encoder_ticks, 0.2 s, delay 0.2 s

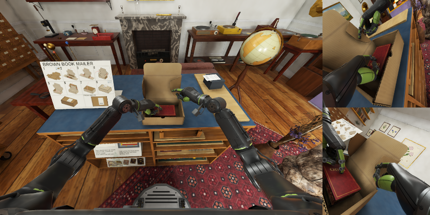R joints 28 28 -23 100 55 -42 -14, 587 -113 947, 46 38 -81, 64 49 59, 0, tips 33 78 94, 30 109 122, 6 41 64, -10 38 59, -22 37 54. L joints 36 26 -37 102 48 -65 -5, 515 56 884, 12 -15 -98, -66 72 -19, 0, tips 32 -78 95, 29 -111 121, 5 -40 64, -10 -38 59, -22 -37 55. Torso joints 417. Base. Head 0 47. Camera 100 -1 1391, 68 0 -73, 0 -100 0
2371,2372,1786,3182,2672,1574,1885,0,33,78,94,30,109,122,6,41,64,-10,38,59,-22,37,54,2452,2344,1624,3211,2595,1304,1995,0,32,-78,95,29,-111,121,5,-40,64,-10,-38,59,-22,-37,55,417,0,0,2048,2048,2582

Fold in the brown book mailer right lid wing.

2388,2361,1777,3150,2687,1586,1863,0,33,79,94,30,110,121,5,40,64,-10,37,60,-22,37,54,2458,2341,1610,3196,2589,1281,1994,0,33,-78,94,27,-91,126,5,-40,64,-10,-38,59,-22,-37,54,417,0,0,2048,2048,2582
